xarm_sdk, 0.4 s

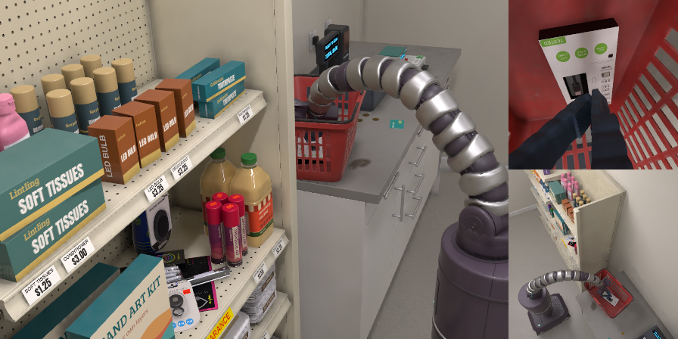R 688 -427 68, 34 -47 -81, 89 44 12, 0. Camera -29 1422 987, 40 -79 -46, -90 -43 -6
arm.set_servo_cartesian([688.1, -427.2, 67.8, 171.5, 34.9, 111.2])
arm.set_gripper_position(0)

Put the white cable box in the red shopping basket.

arm.set_servo_cartesian([680.5, -412.8, 152.5, 171.3, 34.8, 113.5])
arm.set_gripper_position(293)
